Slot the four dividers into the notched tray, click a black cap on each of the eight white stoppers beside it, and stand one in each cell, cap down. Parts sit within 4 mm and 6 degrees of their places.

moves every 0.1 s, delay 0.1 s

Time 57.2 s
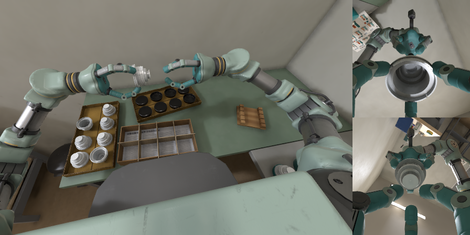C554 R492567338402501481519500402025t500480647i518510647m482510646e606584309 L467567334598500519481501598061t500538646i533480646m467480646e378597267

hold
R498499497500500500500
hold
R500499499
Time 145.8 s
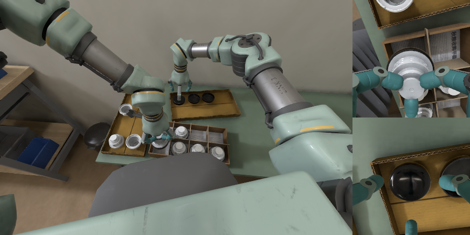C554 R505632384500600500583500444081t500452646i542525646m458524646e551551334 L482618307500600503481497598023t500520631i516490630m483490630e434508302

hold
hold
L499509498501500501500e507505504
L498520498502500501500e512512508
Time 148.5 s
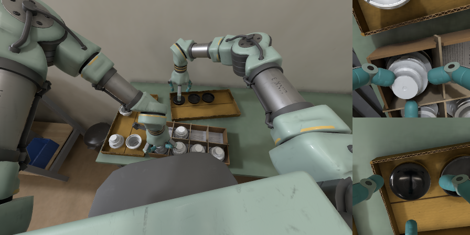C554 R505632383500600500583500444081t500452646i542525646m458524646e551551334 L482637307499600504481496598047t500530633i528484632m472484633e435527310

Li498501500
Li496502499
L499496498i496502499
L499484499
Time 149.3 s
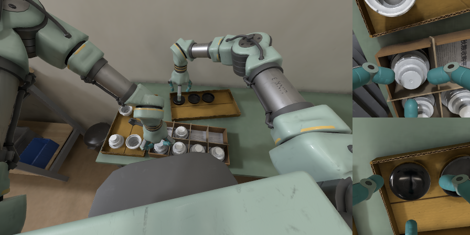C554 R504632383500600500583500444081t500452646i542525646m458524646e551551334 L479629308499600504482496598045t500530633i527485633m474485633e432521308

L430487510498508500500e414513475
L423497510498509500500e403531469
L421501510498509500500e407537462
L421502510498509500500e417535456
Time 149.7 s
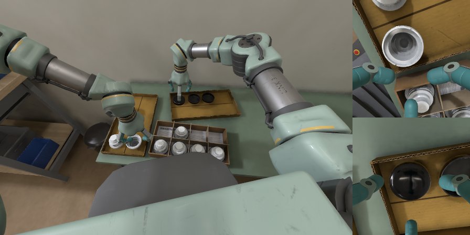C554 R505633383500600500583500444081t500452646i542525646m458524646e552551334 L454625312500600502492498600045t500530633i527485633m474485633e399524296

L425501510498508500500e430530454
L437501508499507500500e447525459
L451500506499506500500e465516469
L471500503e482509483
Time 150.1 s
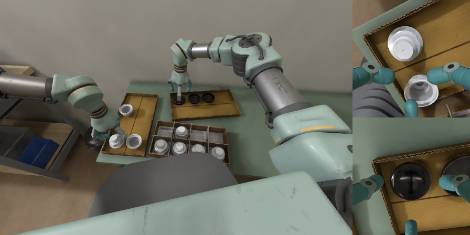C554 R505633383500600500583500444081t500452646i542525646m458524646e552551335 L432625315501600500500500600045t500530633i527485633m474485633e379533283

L486499501
hold
hold
hold
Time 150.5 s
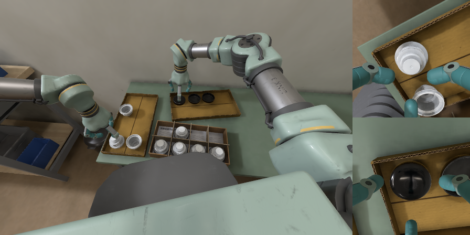C554 R505633383500600500583500444081t500452646i542525646m458524646e552551334 L428626316501600500502500600045t500530633i527485633m474485633e376533280

L501498499
R500503498 L501503499
R500512498 L502513499500500501500
R500521498 L502523499
R500527498 L502530499e502529509
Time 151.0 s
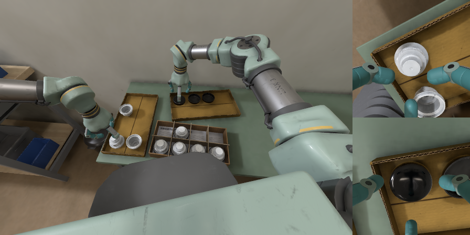C554 R505635383500600500583500444081t500452646i542525646m458524646e551552335 L428628316500600500502500600045t500530633i527485633m474485633e377534281

R501526498 L501530499e501531507
R501523498 L501526499e500528505
R501516498 L501518499e501519504
Le500510502
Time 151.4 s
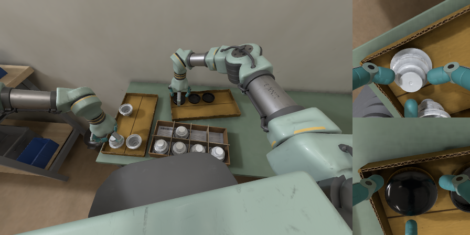C554 R504643383500600500583500444081t500452646i542525646m458524646e550558334 L428637316499600499502501600045t500530633i527485633m474485633e377542283

L501504499
hold
hold
hold
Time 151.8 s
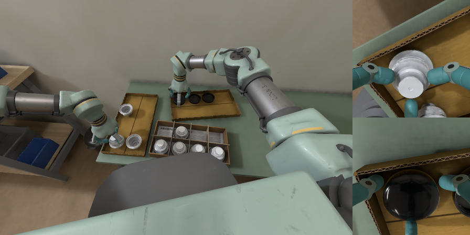C554 R504645383500600500583500444081t500452646i542525646m458524646e549560334 L428639316500600500502500600045t500530633i527485633m474485633e377545283

hold
hold
hold
R502498498
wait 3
Rt500504500i496498500m504498500 Lt500498500i496502500m504502500
Rt500512500i490494500m510494500 Lt500491500i489506500m510506500
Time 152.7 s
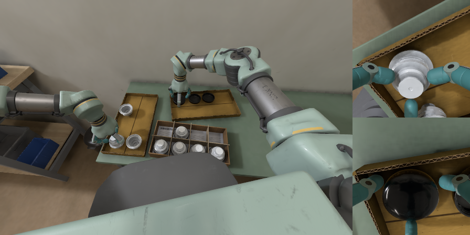C554 R505645383500600500583500444081t500452646i542525646m458524646e549560334 L428639316500600500502500600045t500530633i527485633m474485633e377545283

Rt500512500i490494500m510494500 Lt500491500m510506500
Rt500508498i489493498m511494498 Lt500495500i495503500m505503500
Rt500522493i471483489m529483489 Lt500498498i494504496m506503496
Rt500535485i456474476m543474476
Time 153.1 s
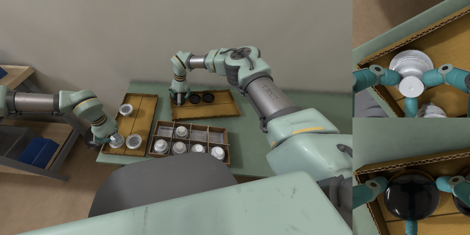C554 R505645383500600500583500444071t500457647i538522647m462522647e549560334 L428639316500600500502500600031t500524634i520488634m480488634e377545283

Rt500538484i454473473m545473473 Lm504502497
Rm545474474 Lt500497498i496502498m504503498
R501496498 L501496498t500496499
R501485498t500536485 L501486498i495502498m505503497
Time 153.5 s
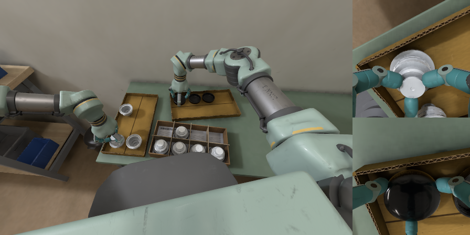C554 R505645383500600500583500444068t500459646i537522646m464522646e549560334 L428639316500600500502500600027t500523632i518490632m482490631e377545283

R501469498 L501472499t500495498i494503498m506504497
R501450497500501503500 L502455500501500498500i494504497m507504496
R501437493499503506500 L504442501502499495500t500495497i494504497m508505496
R500434485497507513500 L507437503502498488500t500494497i493505496e485474474
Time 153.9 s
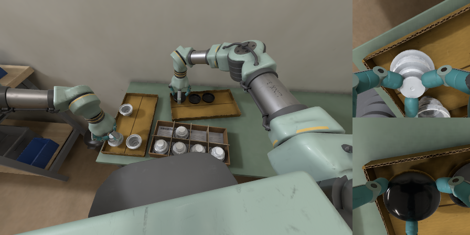C554 R505635383498600500582501443068t500459646i537522646m464522646e554551334 L428630316501600500502500600025t500522632i517490632m483491631e375538279

R499439477494510520500 L512439505503497480500i492505496m509505495e481485469
R499448472492513526500 L515448508504497474500t500493496i491505495m509506494
R498455471490514529500 L517456509505497471500m510506494
R498459470489514530500 L518462510505496469500t500492496i490506494m510506493
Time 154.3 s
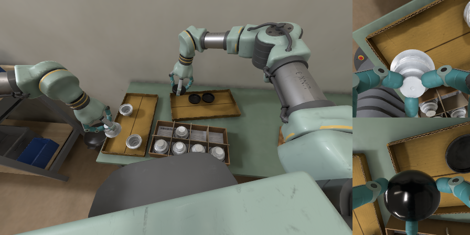C554 R503618377481598497575513435068t500459646i537522646m464522646e567545333 L432613318518598504499497600025t500522632i517491632m483491631e370535272

R498461470488514529500 L518464511504496468500m511507493
R498461470486514529500 L517465511504496468500t500491495i489507493m512507492
R497462469485513529500 L517465510504497468500
R497462469484512529500 L517465510504497468500t500490495i488507492m513508491
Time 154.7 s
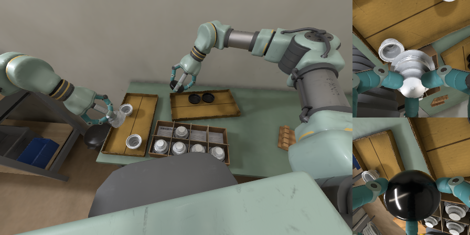C554 R501605368449585491557526422068t500459646i537522646m464522646e586548328 L438601321551586509493493600024t500522632i517491632m483491631e363541262

R497463469484511529500 L518465510503497468500t500490494i487508491
R497463470483510528500 L518466510503497468500t500489494m514509490
R497463470482509528500 L518466510503497468500
R497463470481508528500 L518466510502498468500t500488493i486509490m515509488
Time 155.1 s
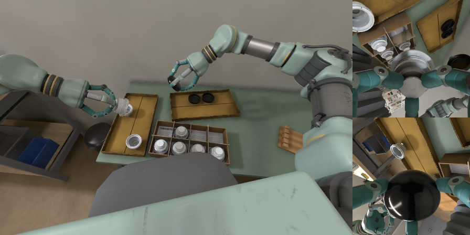C554 R499592358423562486537526411068t500459646i537522646m464522646e599556321 L445589325577562514487493599024t500522632i516491632m483491631e361549258

R497463469480506528500 L519466510502498468500
R496463469480505528500 L519466510502498468500i485510489m516510487
R494464469480504528500e513530484 L521467510502498468500t500487492i484510489m517510488e507532510
R485466470481503526500 L529470511502499471500e511531517
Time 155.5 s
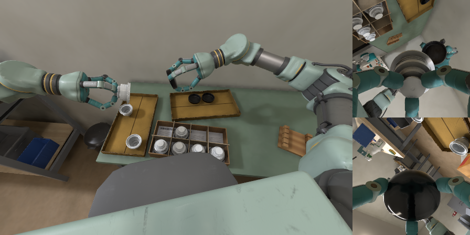C554 R497579348407532483523515404068t500459646i537522646m464522646e608565314 L452578329594531517483496599024t500522632i517491632m484492631e361558258

R476471472483502523500 L537476512502499476500t500486492i483510488m517510487
R468480478488501516500 L540484510501500484500
R468489485 L535491507
R477495491 L523496504i484510488
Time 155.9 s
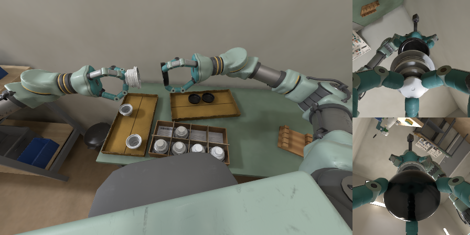C554 R489568339402502482518501402068t500459646i537522646m464522646e606575313 L464568334598502518482500598023t500522631i516491632m484492631e366568266

R487497494i455471473
hold
Li484510489
hold
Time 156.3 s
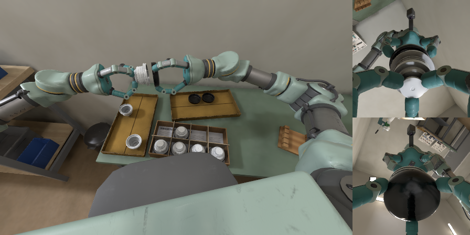C554 R484568337402500482518500402068t500459646i537522646m464522646e604576314 L468568334598500518482500598023t500522632i516491632m484492631e367569267

hold
L501499499
hold
R500500500
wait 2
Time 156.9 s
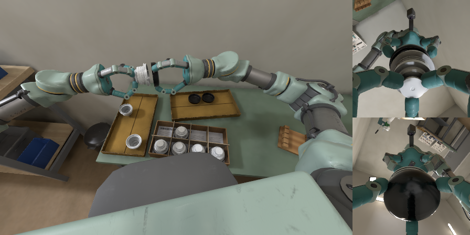C554 R484568337402500482518500402068t500459646i537522646m464522646e604576314 L468568334598500518482500598023t500522632i516491632m484492631e367569268

hold
R497498499 L503498498500499502500
R495498498 L506498498500498503500
R493497498 L507498498500498503500
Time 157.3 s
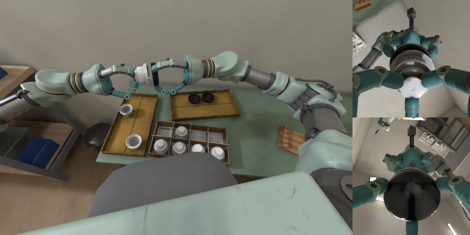C554 R483568337402500482518500402068t500459646i537522646m464522646e603576315 L469568334598502519481500598023t500522632i516491632m484492631e367568268

R494498497 L507498499
Lt500486491i485511489m516511487
R498499498
hold
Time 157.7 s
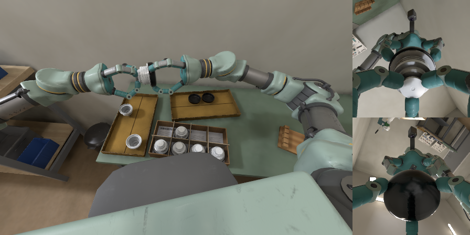C554 R482568337402500482518500402068t500459646i537522646m464522646e602576316 L470568334598503520480500598023t500522631i516491632m484492630e367567269

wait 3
R496499498 L505499500
R492499497 L509499500
R489499497 L512499501
R487498496 L514498500i484511489m517512487
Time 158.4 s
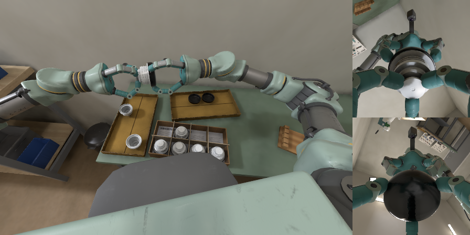C554 R481568337402500483517500402068t500459646i537522646m465522645e602576316 L470568335598503520480500598023t500522631i516491630m484492630e367567269

R487498495500499500500i454474474m543474475 L514498499t500484491i479511484m521511485
Lt500482490i477512482m523512483
L514499498t500480489i475513480m525513481
Lt500480489m525513481
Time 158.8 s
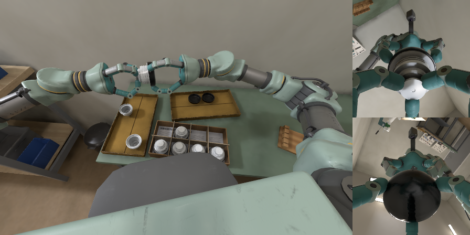C554 R481568338402500483517500402068t500459645i537522646m465522645e601575316 L471568335598503521479500598023t500521629i516492629m484492628e367567269

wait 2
R497499495 L505499496
R504499496 L499499495
R505498497 L497499495
L498498497
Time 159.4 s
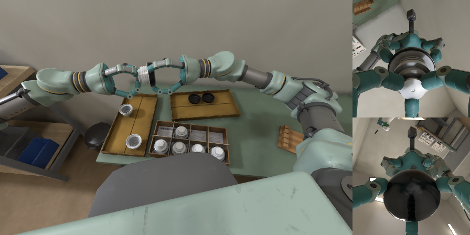C554 R481568337402500482518500402068t500459645i537522646m465521645e602576316 L471568334598503520480500598023t500521630i516491630m484491629e367567269

Lt500482489i476514480m524513481
Lt500483489i478513481m522512482
R503499500 Lt500485490i480512483m521512484
Lt500486491i481511485m519511485
Rt500532490i461477484m540476481 Lt500486492m519511486
Rt500517499i473483494m526484495
Rt500492506i502500505m496501506
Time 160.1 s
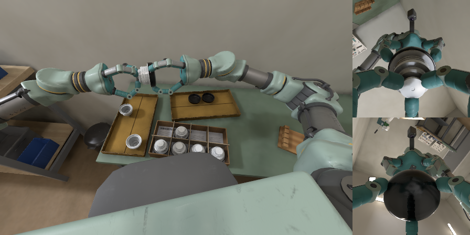C554 R482568337402500482518500402068t500459646i537522647m464522646e602576316 L471568334598503520480500598023t500521631i516491631m484491630e367567269

Rt500467503i527515502m472515503
Rt500462498i533519498m466520498
hold
hold
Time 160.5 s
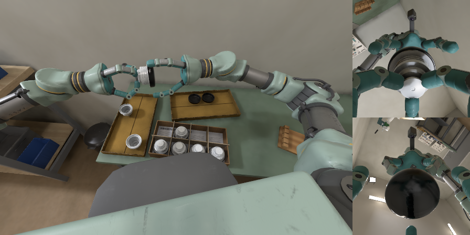C554 R482568337402500482518500402131t500425649i563536650m437537650e603576316 L470568334598503520480500598023t500521631i516491631m484492630e367567268

Rt500498499
Rt500499500
R501499499t500505500i497499499m503498499 L498499498
R507499500t500514500i490495500m510494500 L486499495499500501500t500486492i482511486m519510486
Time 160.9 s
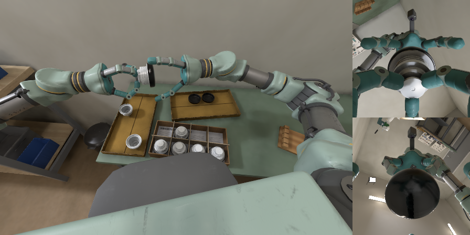C554 R482568337402500482518500402142t500419647i570540647m430541647e602576316 L470568334598503520480500598023t500521631i516491631m484492630e367567268

R514500501t500512500i490495500m510494500 L474501493499500504500
R524501503t500508500i491494500m510494500 L478510491497500513500
R532501504t500505499i491494499m509494499 L491521491496500523500
R539502506i491495500m509494500 L507529493494500531500
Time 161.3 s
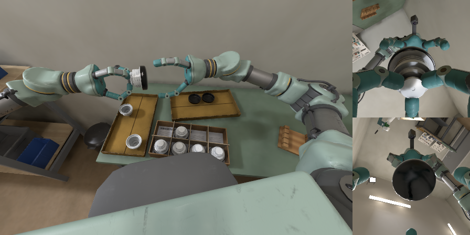C554 R487568338402500482518500402118t500433647i558534647m442533647e605576314 L464570332597511520480500598023t500522631i516491631m484492630e364564264

R544503507t500505500i490495500m510494500 L516532495494500535500
R547503508t500507500i490494500m511494500 L521533496493500536500
R547503508t500508500i490494500m510494500 L522534496493500536500e533427538
R547503507t500508500i490494499m510494498 L521534496493500537500e545424542
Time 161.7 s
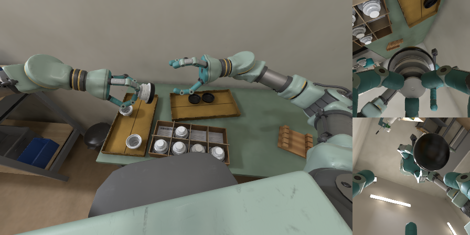C554 R501570341402500482518500402094t500441647i546527647m455526647e612576307 L468582331586548517481500598023t500522631i516491631m484492630e366547270

R546503507t500508500i490494495m511494494 L521534496494500537500e558423544
R546502507t500508500i490494491m510494490 L521534496494499537500
R546503507t500508500i488493487m511494488 L521534496494499536500
R546503507t500512494m504498494 L521535496494499536500
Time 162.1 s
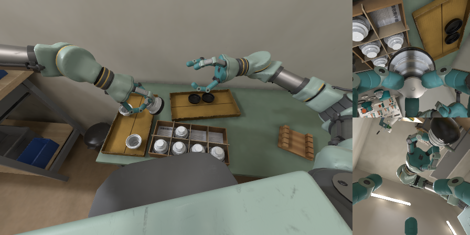C554 R516571343402500482518500402066t500451647i533519640m468518639e619574301 L475595330560579512481499598023t500522631i516491631m484492630e383523284

R545503507t500512491i497498495m504498496 L521535496494499537500
R541502506t500511489i499499499 L522536496494499537500
R535502505t500511494i496498499m504498498 L522536495494500535500
R527501504t500513498i486492492m514492492 L519535495495500530500e590506526
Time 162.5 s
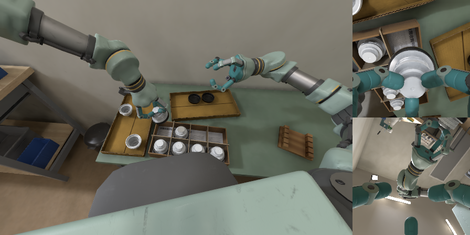C554 R531572346402500482518500402048t500466636i527515633m473515633e623572295 L481607329523597506481499598023t500522631i516491631m484492630e414506296

R519500502t500498502i500501500m500500499 L514531496496500524500t500487492i483510487m518510486e568517521
R510499500t500498497i504502502m497502502 L508521497498500515500e541518515
Rt500499496i504502502m497502502
Rt500501496i503502501m497502501 L501503498
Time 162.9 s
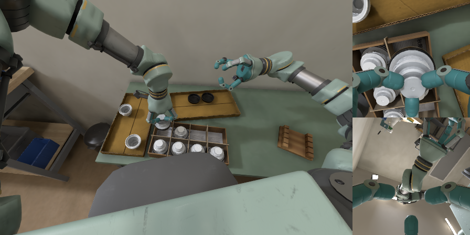C554 R537573347402500482518500402041t500470634i524514632m476514632e624571293 L484618328497600501481498598023t500522631i516491631m484492630e440510304

Rt500500499 L500500498
Ri502501501m498501501
R500499499
L500505498
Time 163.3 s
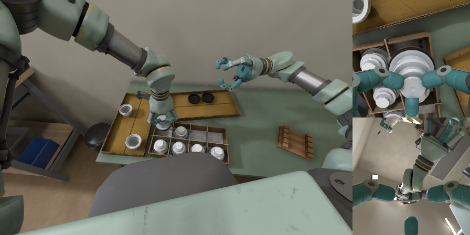C554 R537573347402500482518500402043t500470633i526515632m475515632e625571293 L485618328496600502481498598023t500522631i516491631m484492630e441510304

L498515498502500499500e495517508
L498525497502500498500e491527512
L498531498e489534514
L499533498e491537514
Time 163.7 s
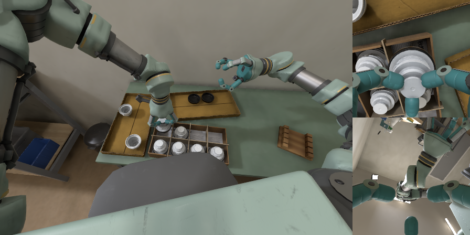C554 R537573347402500482518500402044t500470633i526515633m474515633e625571294 L484625327498600503481497598023t500522631i516491631m484492630e439516307

L499533499501500499500e492538513
L499529499e492536511
L499524498e494531509
L499516498e496523506
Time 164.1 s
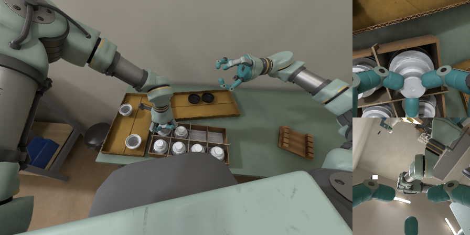C554 R537573347402500482518500402044t500470633i526515633m474515633e625571293 L484635327498600503481496598023t500522631i516491631m484492630e436527311

hold
hold
hold
Lt500486492i482511486m519510485
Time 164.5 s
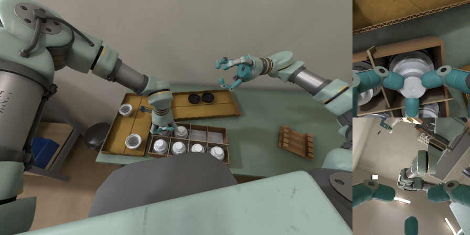C554 R537573347402500482518500402044t500470633i526515633m474515633e625571294 L484637327498600504481496598023t500522631i516491631m484492630e435530311

hold
hold
hold
R498498498
R497498498
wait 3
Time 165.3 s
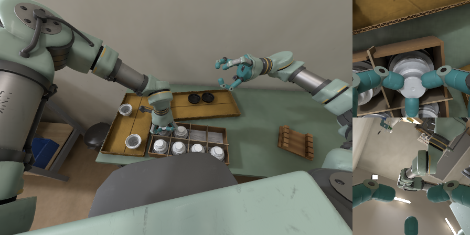C554 R537573347402500482518500402044t500470633i526515633m474515633e625571294 L484637328498600504481496598023t500522631i516491630m484492630e435530311

hold
Lt500493496i490506494m511506493
Lt500500499i499500500m501500500
Lt500501500i501500500m499500500
Lt500502500i502499500m498499500
L499501499t500503500i503498500m498498500
Lt500507500i507495501m493495501
Lt500508501i509494502m491494502
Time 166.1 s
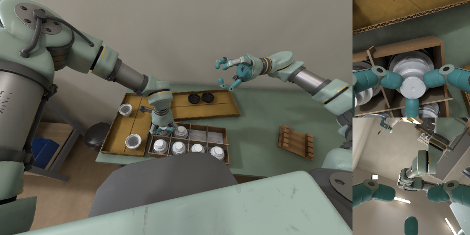C554 R537573347402500482518500402044t500470633i526515633m474515633e625571294 L484637328499600504481496598029t500525631i519490630m481490630e435530311

Lt500505501i510494503m490494503
L499493498t500501501m495497502
L499479498t500499501i501499501m500499501
L492467495i498501500
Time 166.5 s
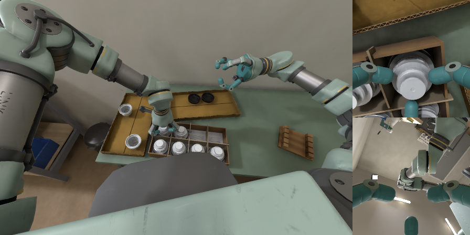C554 R537573347402500482518500402044t500470633i526515633m474515633e625571293 L484636327498600504481496598048t500531633i528484633m472485633e435530311

L478461489499500500500t500499500
L462466481
L447478474498500499500e446484482
L439490470498500499500e431501480
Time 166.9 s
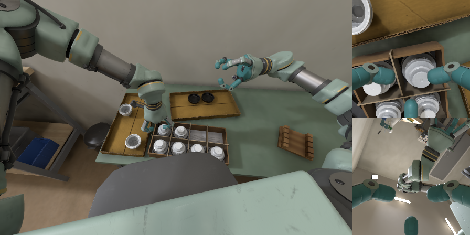C554 R537573347402500482518500402044t500470633i526515633m474515633e625571294 L474625323499600503482497598045t500530633i526485633m474485633e424519306

L435497469498500499500e424513477
R499499499 L442500471498500499500e429519475
L453500476e442519476
L468500483e461515482
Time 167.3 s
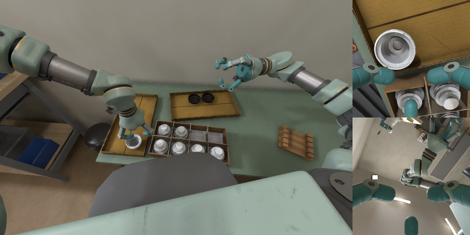C554 R537573347402500482518500402044t500470633i526515633m474515633e625571294 L456624314500600501481499598045t500530633i526485633m474485633e401524298

L483499490499500500500e479510490
L493499495
hold
hold
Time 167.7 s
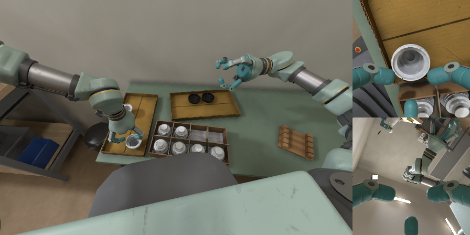C554 R537573347402500482518500402044t500470633i526515633m474515633e625571294 L451624312500600500481500598045t500530633i526485633m474485633e395526296

hold
hold
hold
L498499499
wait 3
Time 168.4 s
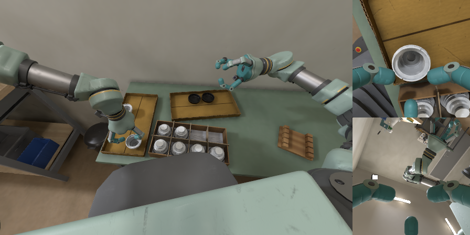C554 R537573347402500482518500402044t500470633i526515633m474515633e625571294 L451624312500600500481500598045t500530633i526485633m474485633e395526295

hold
L499499499t500506505i505497505m495497505
Lt500521513i519489513m481489513
Lt500534514i530483514m470483514
Lt500541508i534480509m466481509
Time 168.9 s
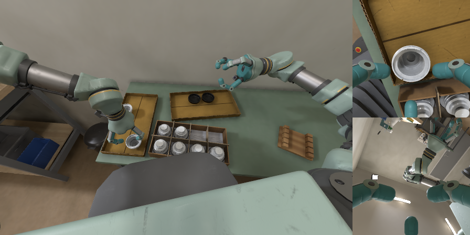C554 R537573347402500482518500402044t500470633i526515633m474515633e625571294 L451624312500600500481500598085t500551646i543475645m457475645e395526295

Lt500531501i525486502m474486502
Li516491498m484491498
hold
hold
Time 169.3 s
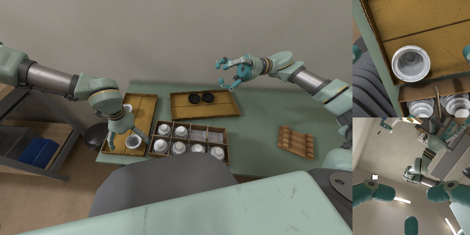C554 R537573347402500482518500402044t500470633i526515633m474515633e625571294 L451624312500600500481500598142t500581647i570460647m430460647e395526295

Lt500501500
Lt500488500i492504500m507504500
L499500499t500487500i489506500m511506500
L499502499t500489500i490506500m510506500
